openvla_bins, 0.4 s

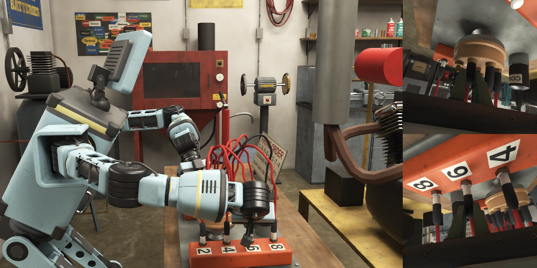R 142 259 1053, 7 50 86, -100 0 8, 14. L 10 202 1221, 33 80 -51, 90 -10 42, 14. Base. Camera 1407, -1 -98 -22

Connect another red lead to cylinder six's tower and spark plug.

128 111 124 128 128 128 1 127 112 125 128 128 128 0 128 128 128
